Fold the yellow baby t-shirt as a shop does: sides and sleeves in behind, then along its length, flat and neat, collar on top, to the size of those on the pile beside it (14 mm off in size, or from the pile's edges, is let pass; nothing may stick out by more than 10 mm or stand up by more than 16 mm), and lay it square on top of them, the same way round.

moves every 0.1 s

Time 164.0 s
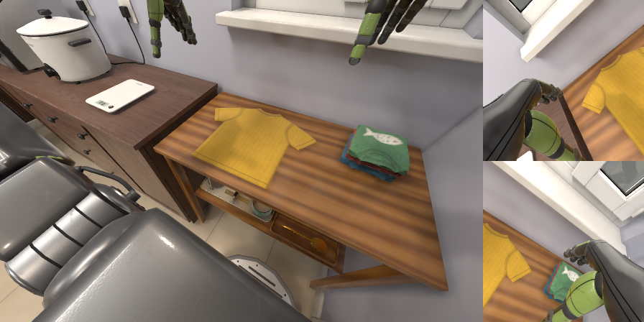C551 R551521325500600500552500585096t515488623i521606624m504606625r487607622l472604602e588502253 L462534365500600499447499415096t515512623i521394624m504394625r487393622l472396602e399517299 E532551

R501499499 L501499499
E510500
E533499
E567497
E599496
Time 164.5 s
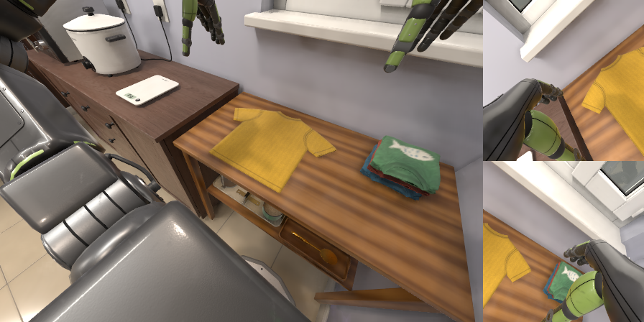C550 R563521319500600500562501578096t515488623i521606624m504606625r487607622l472604602e591502242 L479534369500600499437499422096t515512623i521394624m504394625r487393622l472396602e408517311 E539550

E622495
E631495
E624496
E601497
E566498
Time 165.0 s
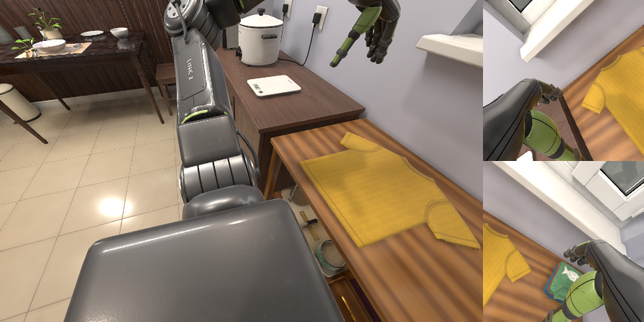C549 R608522258499600500598501521096t515488623i521606624m504606625r487607622l472604602e580503182 L576534351499600499402499480096t515512623i521394624m504394625r487393622l472396602e484517351 E579549

hold
hold
hold
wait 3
R499499499
R499497499 L499497499
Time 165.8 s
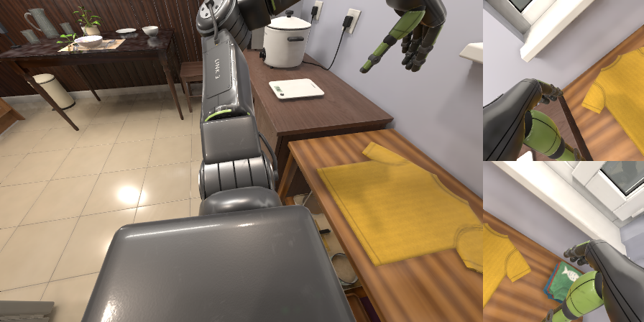C549 R610522250499600500599501513096t515488623i521606624m504606625r487607622l472604602e577503176 L585534345499600499401499488096t515512623i521394624m504394625r487393622l472396602e493517352 E583549

R499493499e500494501 L499492499e500495500
R499487499e500487501 L499486499e500488501
R500482499e500482500 L500481499e500483501
R500478498e500479501 L500478499e500480500
R500474498e498477502 L500473499e500476499
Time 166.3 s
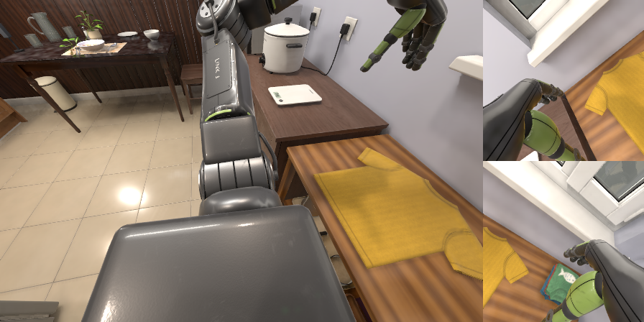C549 R610521250499600500599501513096t515488623i521606624m504606625r487607622l472604602e577504176 L585534345499600499401499488096t515512623i521394624m504394625r487393622l472396602e493518352 E583549

R499474499e498477503 L499473498e500477499
R499477499e499479502 L499477498e500480500
R499479499e500480501 L499479499e500481501
R499479499e500480501 L500479499e500481501
R499478499e500479501 L500478499e500480500
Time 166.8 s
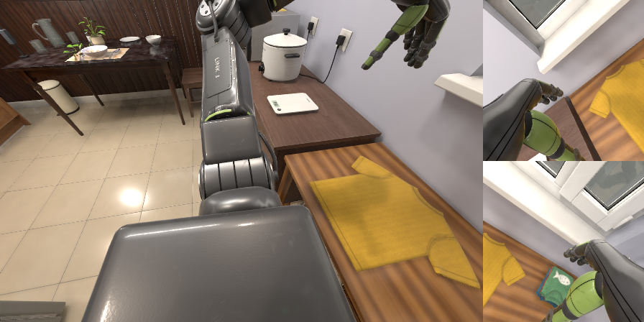C549 R610520250499600500599501513096t515488623i521606624m504606625r487607622l472604602e576503176 L585533345499600499401499488096t515512623i521394624m504394625r487393622l472396602e493517351 E583549

R499478499e500479501 L499478499e500480500
R499478498e500479501 L499477499e500480500
R499478498e500479501 L499478499e500480500
R499479499e500479501 L499478498e500480500
R499479499e500479501 L499479498e500481501
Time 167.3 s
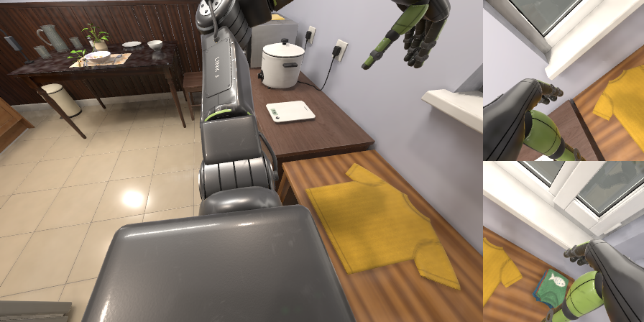C549 R610520250499600500599501513096t515488623i521606624m504606625r487607622l472604602e576503176 L585532345499600499401499488096t515512623i521394624m504394625r487393622l472396602e493517351 E583549

R499479499e500479501 L499478499e500481501
R499477498e500479501 L499477499e500479500
R499478498e500479501 L499477499e500479500
R499479498e500479501 L499478498e500480500
R499481499e500480501 L499480498e500482501
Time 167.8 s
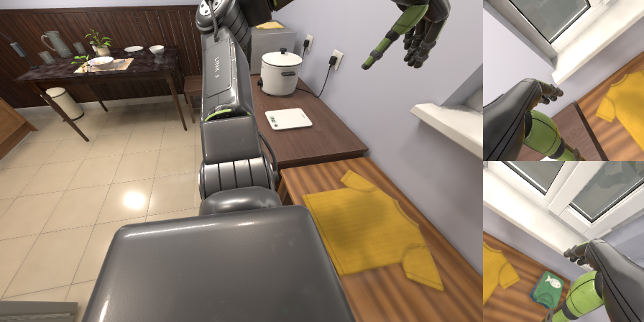C549 R610521250499600500599501513096t515488623i521606624m504606625r487607622l472604602e576503176 L585533345499600499401499488096t515512623i521394624m504394625r487393622l472396602e493517351 E583549

R499485499e502482500 L499485499e499486503
R499491499e502489500 L499491499e499492503
hold
hold
hold
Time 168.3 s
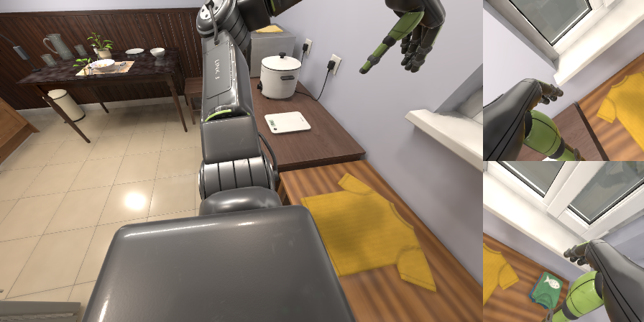C549 R610523250499600500599501513096t515488623i521606624m504606625r487607622l472604602e577503176 L585535345499600499401499488096t515512623i521394624m504394625r487393622l472396602e493518352 E583549

hold
hold
B500502500
B500508501
B501517503
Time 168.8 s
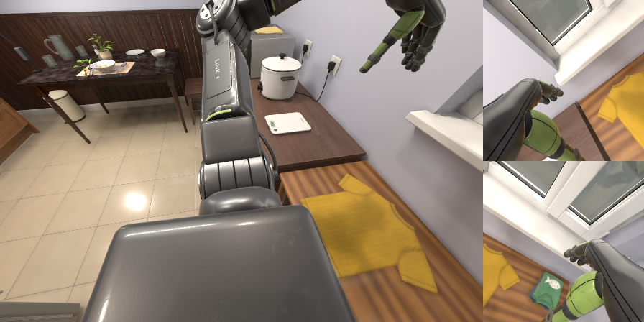C549 R610522250499600501599501513096t515488623i521606624m504606625r487607622l472604602e576503176 L585534345499600500401499488096t515512623i521394624m504394625r487393622l472396602e493518353 E583549

B501527504
B501536505
B501543506
B502548507
B502551507
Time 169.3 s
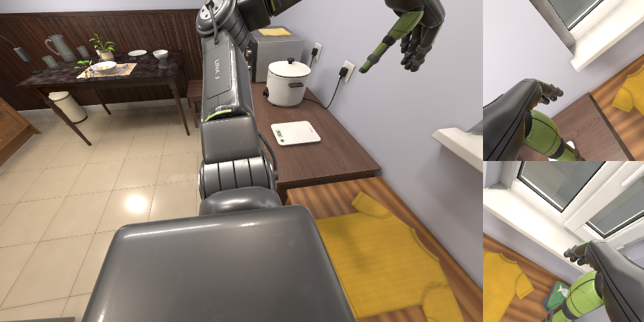C549 R610522250499600500599501513096t515488623i521606624m504606625r487607622l472604602e577503173 L585535345499600499401499488096t515512623i521394624m504394625r487393622l472396602e494518349 E583549

B501552508
B501550507
B502546507
B501540506
B501533505
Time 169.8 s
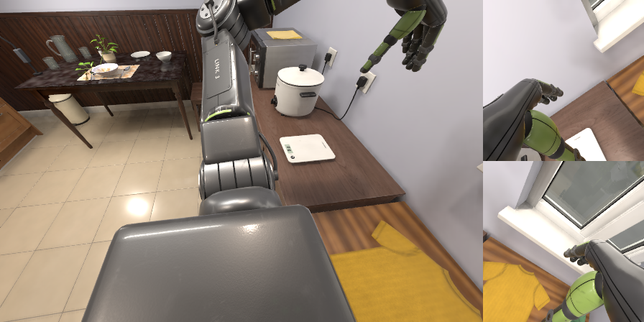C549 R610522249499600500599501513096t515488623i521606624m504606625r487607622l472604602e577503172 L585535344499600499401499488096t515512623i521394624m504394625r487393622l472396602e493517349 E583549

B501525503
B501515502
R499499496
hold
hold
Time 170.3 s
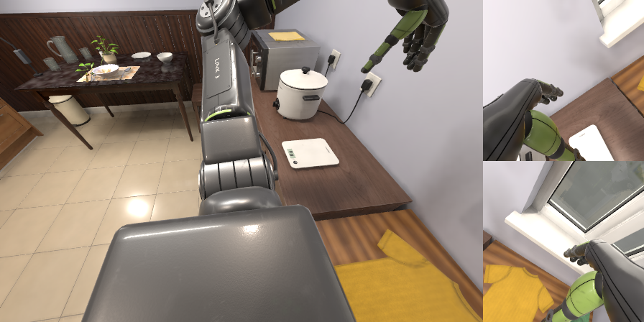C549 R610522249499600500599501513096t515488623i521606624m504606625r487607622l472604602e577503175 L585534344499600500401499488096t515512623i521394624m504394625r487393622l472396602e493517352 E583549

hold
hold
hold
hold
hold
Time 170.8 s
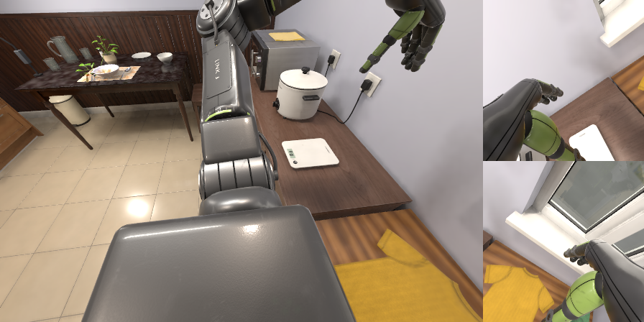C549 R610522250499600500599501513096t515488623i521606624m504606625r487607622l472604602e577503175 L585535345499600499401499488096t515512623i521394624m504394625r487393622l472396602e493518351 E583549

hold
hold
E497500
E482502
E456504
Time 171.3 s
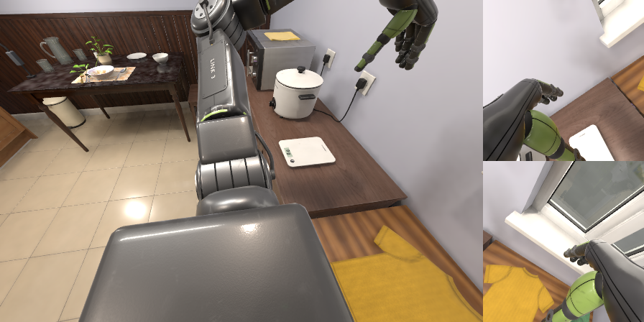C549 R609522254499600500599501517096t515488623i521606624m504606625r487607622l472604602e579503179 L580534348499600499401499484096t515512623i521394624m504394625r487393622l472396602e488517352 E581549

E425508
E395511
E370513
E353515
E345516
